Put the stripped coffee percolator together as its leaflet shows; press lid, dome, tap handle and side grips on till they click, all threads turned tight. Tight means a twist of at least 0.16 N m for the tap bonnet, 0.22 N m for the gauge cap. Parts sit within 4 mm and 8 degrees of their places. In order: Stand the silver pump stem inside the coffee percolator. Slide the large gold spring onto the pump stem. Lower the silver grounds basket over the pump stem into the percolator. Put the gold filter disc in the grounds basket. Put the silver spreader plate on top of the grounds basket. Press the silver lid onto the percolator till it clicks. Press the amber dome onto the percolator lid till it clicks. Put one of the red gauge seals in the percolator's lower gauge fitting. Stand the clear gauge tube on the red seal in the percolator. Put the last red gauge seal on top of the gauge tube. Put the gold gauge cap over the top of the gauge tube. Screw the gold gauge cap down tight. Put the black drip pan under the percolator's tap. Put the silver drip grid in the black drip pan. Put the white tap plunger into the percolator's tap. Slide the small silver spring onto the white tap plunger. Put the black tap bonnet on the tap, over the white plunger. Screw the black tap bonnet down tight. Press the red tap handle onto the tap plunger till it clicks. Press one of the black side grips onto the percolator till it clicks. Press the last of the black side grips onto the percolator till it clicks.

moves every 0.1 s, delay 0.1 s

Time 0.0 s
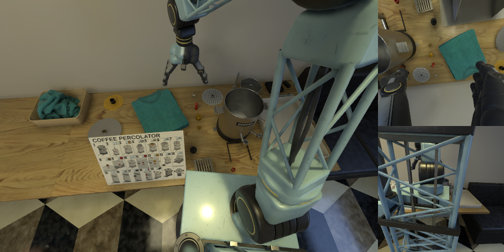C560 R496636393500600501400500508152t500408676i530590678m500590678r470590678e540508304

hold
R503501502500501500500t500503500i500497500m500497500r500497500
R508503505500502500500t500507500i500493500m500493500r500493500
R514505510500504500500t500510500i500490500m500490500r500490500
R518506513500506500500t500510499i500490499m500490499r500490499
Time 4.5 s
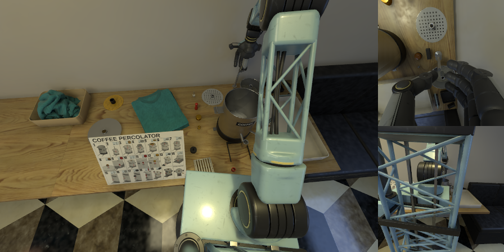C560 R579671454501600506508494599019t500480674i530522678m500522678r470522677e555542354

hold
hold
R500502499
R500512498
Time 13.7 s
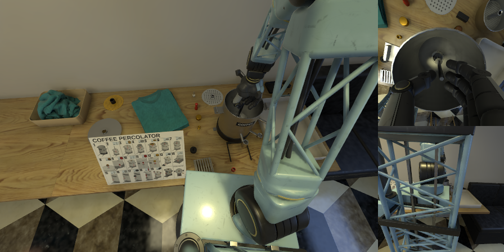C560 R570669382508600506590491542021t500477676i530520678m500521678r470520678e542510309

R497463520500502500500
R495471540499505500500
R492485560499507500500
R490495568499509500500
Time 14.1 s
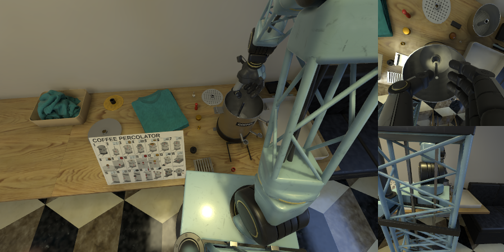C560 R569655393508600505592491538032t500471676i530527678m500527678r470527678e542508305

R489500571499511501500
R487503572500512501500
R481511566501514501500
R473521557501516500500
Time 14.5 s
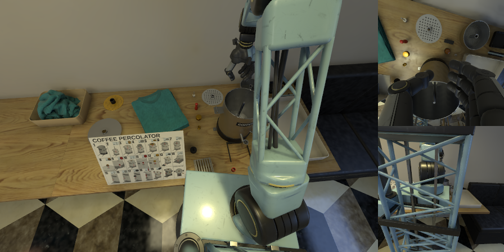C560 R564655421507600502597492523032t500471676i530527678m500527678r470527678e536519325

R463533541501517501500
R457542526501517501500
R454548511501516501500
R453551503501516501500
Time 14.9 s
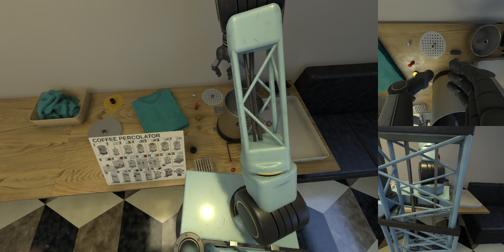C560 R549669437507600500600493500032t500471676i530527678m500527678r470527678e526534341

R452552496501516501500
R454551490501516501500
R458547477501516501500
R464544465500516501500
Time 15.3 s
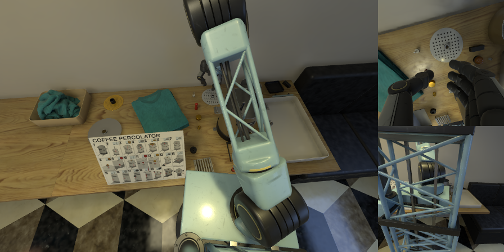C560 R530690434505600499597495477032t500471676i530527678m500527678r470527678e514545347

R474535451501515501500
R482528441501514501500
R489521434501513501500
R492519431500512501500
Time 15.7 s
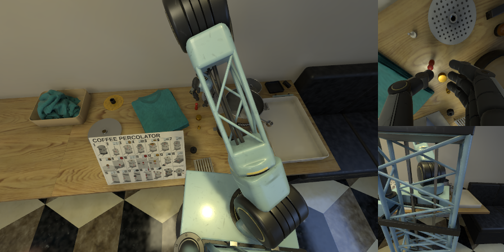C560 R519704414504600499590496457032t500471676i530527678m500527678r470527678e504546343

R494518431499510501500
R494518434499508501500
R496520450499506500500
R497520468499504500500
